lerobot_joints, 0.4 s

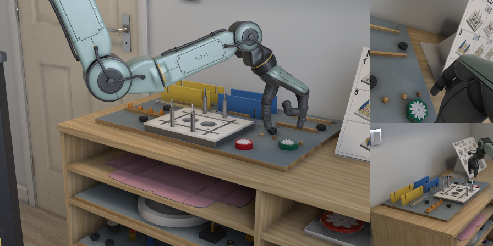R joints 25 13 97 -6 -73 9, 609 -247 86, -1 1 -100, 83 -56 -1, 43, tips 20 14 149, 20 99 150, 8 52 90, -13 48 80. Torso joints 714. Base. Camera -442 -1012 495, 64 70 -31, 74 -68 0
{"j1.pos": 25.1, "j2.pos": 12.7, "j3.pos": 96.5, "j4.pos": -5.6, "j5.pos": -73.2, "j6.pos": 9.0, "grip.pos": 37, "thumb_x.pos": 19.7, "thumb_y.pos": 13.8, "thumb_z.pos": 148.8, "index_x.pos": 20.0, "index_y.pos": 98.5, "index_z.pos": 150.3, "middle_x.pos": 7.9, "middle_y.pos": 52.5, "middle_z.pos": 89.8, "ring_x.pos": -13.1, "ring_y.pos": 48.2, "ring_z.pos": 79.8, "t1.pos": 714.0, "forward.pos": 0.0, "left.pos": 0.0, "turn_left.pos": 0.0}

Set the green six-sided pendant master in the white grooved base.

{"j1.pos": 24.9, "j2.pos": 12.2, "j3.pos": 94.2, "j4.pos": -7.2, "j5.pos": -69.9, "j6.pos": 11.3, "grip.pos": 34, "thumb_x.pos": 19.8, "thumb_y.pos": 16.3, "thumb_z.pos": 148.9, "index_x.pos": 19.7, "index_y.pos": 94.9, "index_z.pos": 150.4, "middle_x.pos": 7.9, "middle_y.pos": 52.5, "middle_z.pos": 90.0, "ring_x.pos": -14.1, "ring_y.pos": 48.2, "ring_z.pos": 79.8, "t1.pos": 714.0, "forward.pos": 0.0, "left.pos": 0.0, "turn_left.pos": 0.0}
